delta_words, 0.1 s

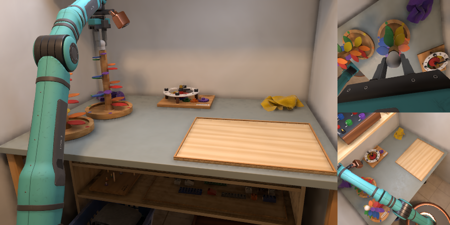R -340 92 1424, 0 100 0, 47 0 88, 36. Base. Camera 456, -1 31 95, 100 4 0

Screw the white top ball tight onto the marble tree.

R down 2 tipaway 0 open 10 B500500500
